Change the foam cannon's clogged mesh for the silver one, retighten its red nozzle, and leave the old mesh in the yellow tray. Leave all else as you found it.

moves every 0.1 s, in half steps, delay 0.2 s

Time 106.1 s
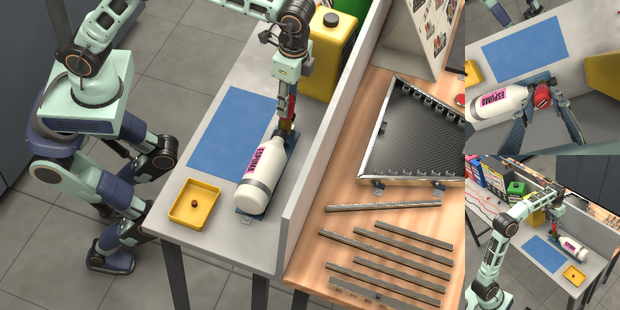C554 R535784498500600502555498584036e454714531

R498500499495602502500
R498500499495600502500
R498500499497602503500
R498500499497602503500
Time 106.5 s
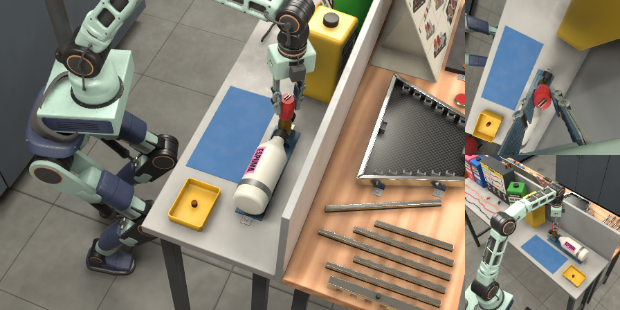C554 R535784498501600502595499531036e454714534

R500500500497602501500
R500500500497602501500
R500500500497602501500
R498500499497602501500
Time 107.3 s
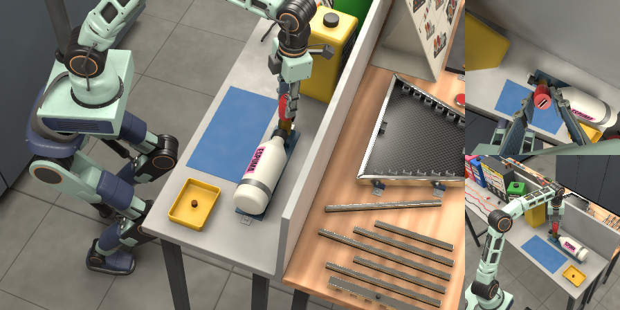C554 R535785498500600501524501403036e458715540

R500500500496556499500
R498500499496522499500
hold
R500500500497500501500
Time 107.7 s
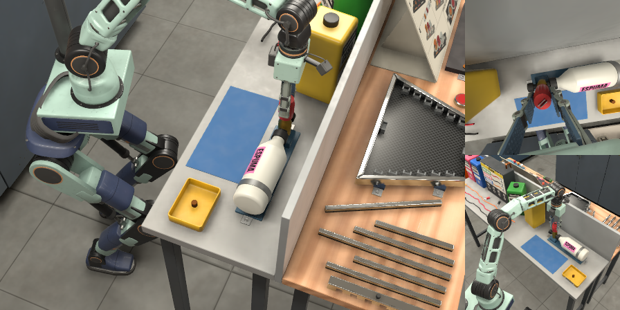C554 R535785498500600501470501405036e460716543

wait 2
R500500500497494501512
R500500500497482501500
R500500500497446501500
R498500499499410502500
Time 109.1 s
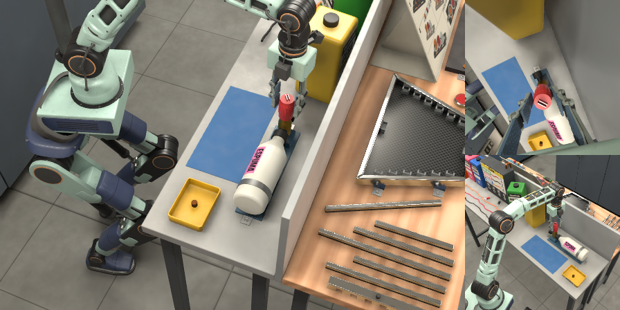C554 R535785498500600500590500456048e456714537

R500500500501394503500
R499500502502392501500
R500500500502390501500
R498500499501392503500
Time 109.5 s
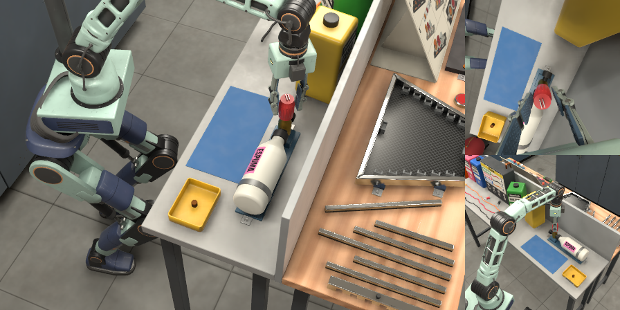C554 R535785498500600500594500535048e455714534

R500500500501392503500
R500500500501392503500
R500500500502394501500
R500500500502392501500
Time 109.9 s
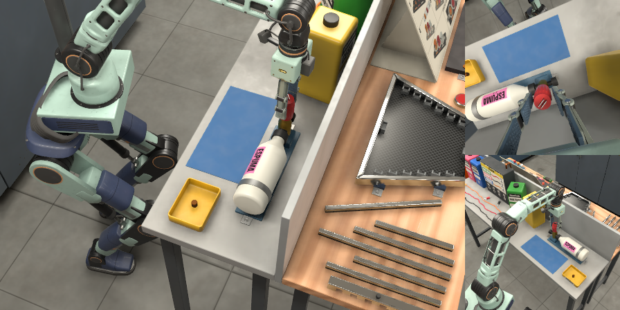C554 R535784498500600500546500589048e453713531

R500500500501392503500
R500500500501392503500
R500500500502392501500
R500500500502394501500
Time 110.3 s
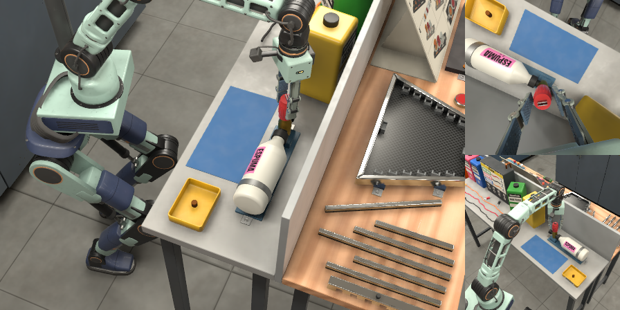C554 R535784498499600500457500591048e452714527

R500500500500390500500
R500502500500398500500
R500500500500440500500
R502500501502478501500
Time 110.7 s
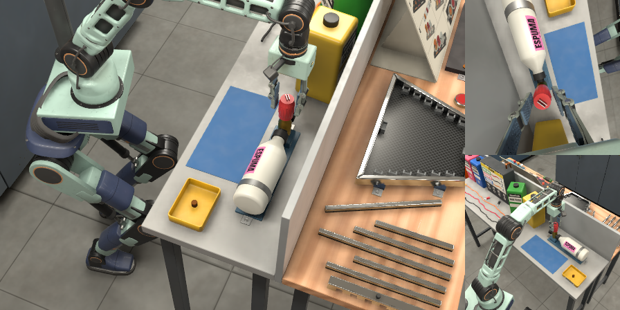C554 R535784499500600500404500529048e451714524

hold
hold
R500500500498508499460
R500500500498520499460
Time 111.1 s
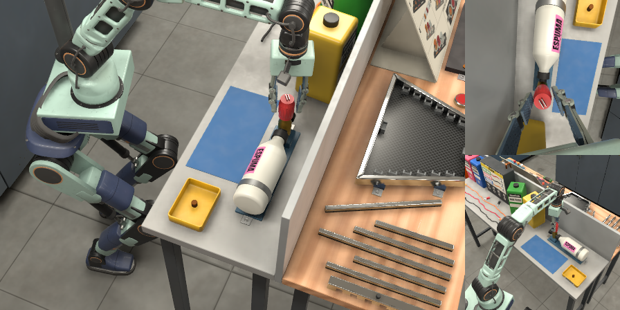C554 R535784499500600501400500502048e451714523

R500500500500554500460
R498500499500590500461
R498500499498604499500
R498500499498608499500
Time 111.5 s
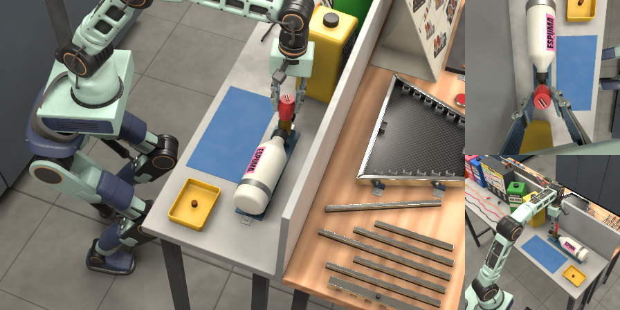C554 R535784499500600500403500522037e451714524

R498500499499608497500
R498500499497610497500
R498500499496608499500
R498500499496608499500
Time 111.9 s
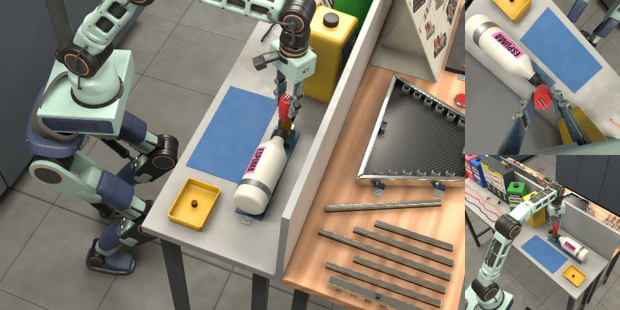C554 R535784499499600501449499586037e452714527

R498500499496608499500
R498500499496610500500
R498500499496608500500
R498500499496606500500
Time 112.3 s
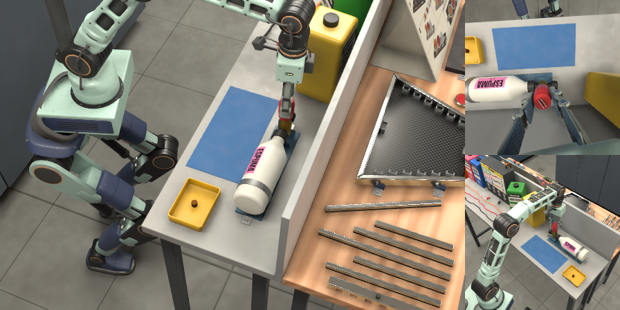C554 R535785498500600502528498596037e453714530

R498500499496610500500
R498500499495610502500
R498500499497606501500
R498500499497608501500
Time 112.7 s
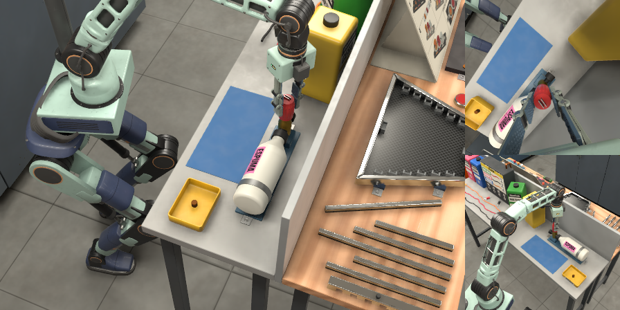C554 R535785498501600502585498553037e454713533

R498500499497610501500
R498500499497608501500
R498500499498606499500
R498500499498608499500
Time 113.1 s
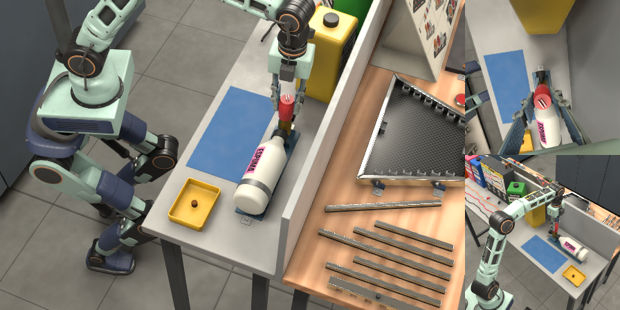C554 R535785498500600501596500474037e456714537

R498500499498608499500
R498500499498608499500
R498500499496610499500
R498500499496602499500
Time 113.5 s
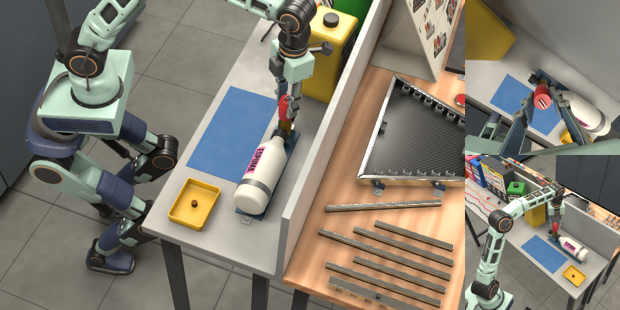C554 R535785498500600501547501412037e458715540

R498500499496562500500
R498500499497522501500
hold
hold
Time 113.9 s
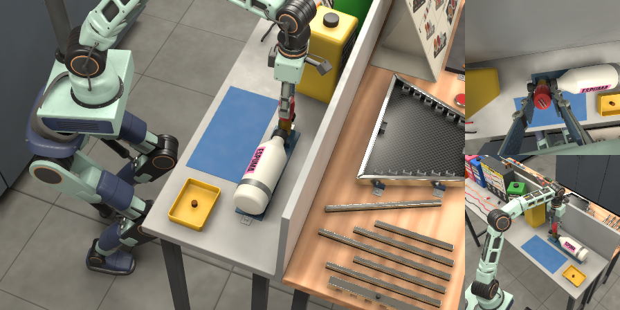C554 R535785498500600501471501404037e460716543

R498500499497494501511
R498500499497482501500
R500500500497448501500
R502500501499414502500
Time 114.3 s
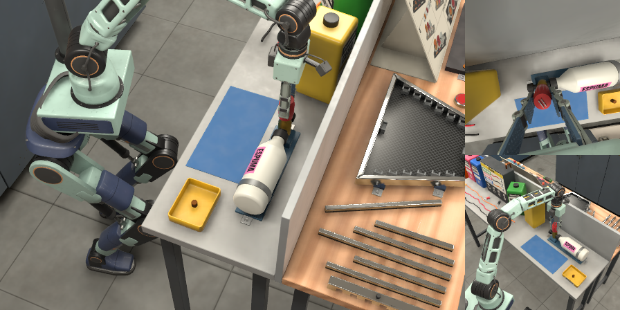C554 R535785498500600501471501404039e459716543

R502500501499400502500
R500500500500398500500
R499500502502398501500
R500500500501396503500
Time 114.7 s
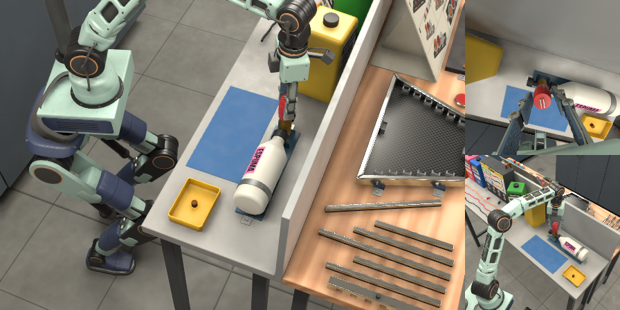C554 R535785498500600500525500403048e458715541

R500500500501400503500
R500498500502398501500
R500498500502398501500
R500500500501400503500
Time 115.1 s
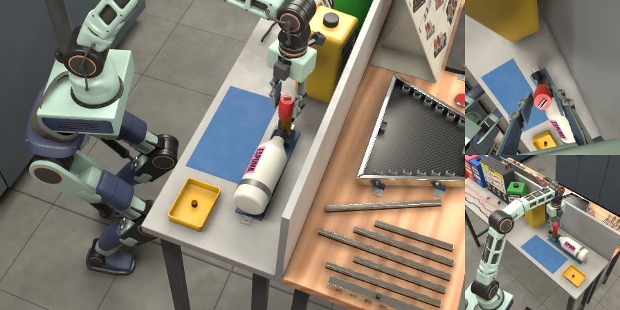C554 R535785498499600500586500449048e456714538

R500500500501398503500
R500500500502398501500
R500500500502400501500
R500502500501398503500
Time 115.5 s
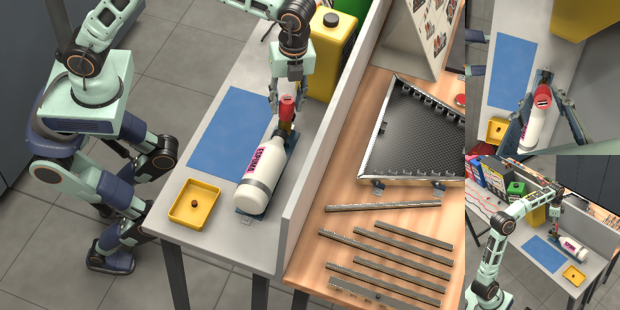C554 R535785498499600500597501525048e455714534

R500502500499400502500
R500500500502398501500
R500498500502398501500
R500500500502398501500
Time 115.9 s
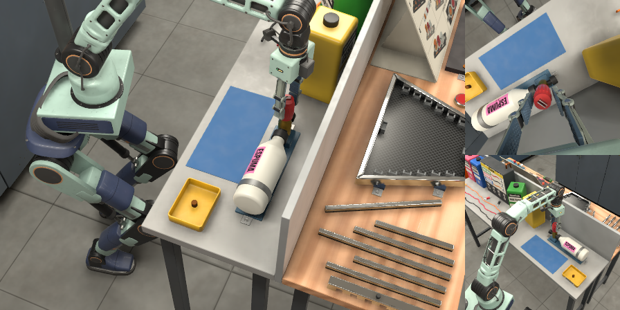C554 R535785498499600500552500585048e454713531

R500500500501398503500
R500500500501400503500
R500500500502398501500
R500500500502398501500
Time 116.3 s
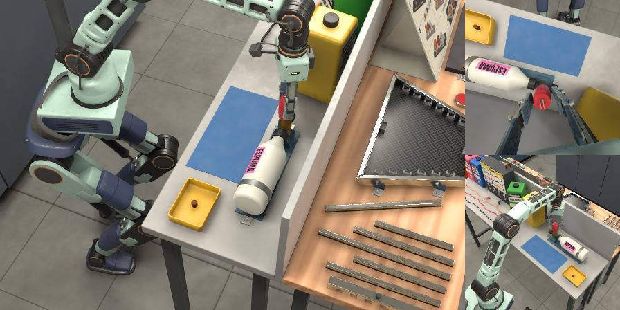C554 R535785499500600500478500597048e452713528

R500500500500398500500
R500502500500398500500
R498500499501398503500
R500500500501408503500
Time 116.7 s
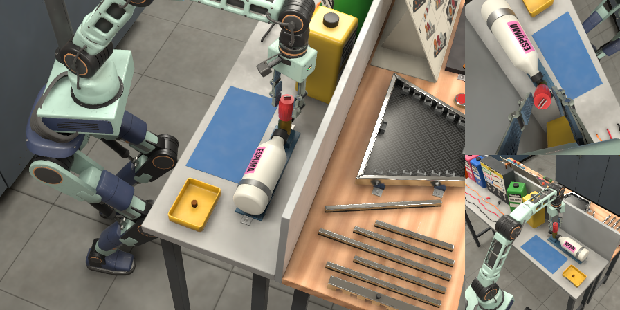C554 R535785499500600500415500553048e451713525

R502500501502442501500
R500500500500482500500
hold
R500500500500500500500
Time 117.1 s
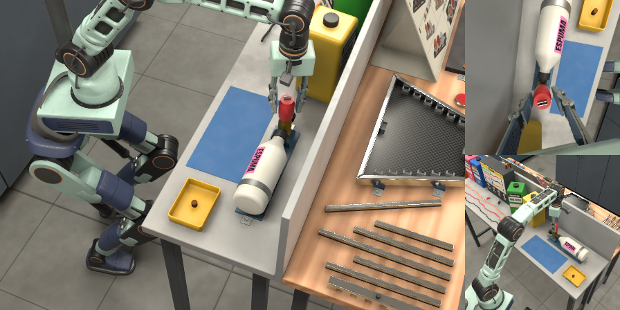C554 R535784499500600500400500493048e451714523

hold
hold
R500500500500506500460
R500500500500518500460
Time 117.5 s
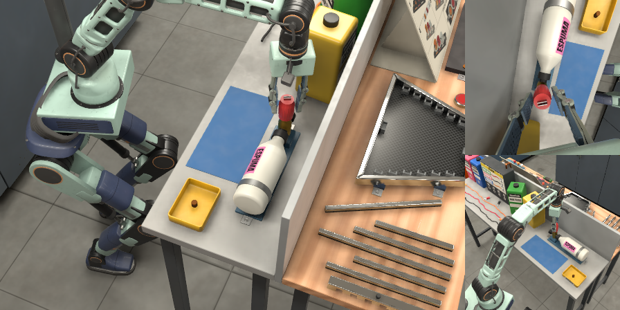C554 R535784498500600500400500491048e451714523

R500500500498554499460
R500500500498590499460
R498500499499606497500
R498500499499608497500
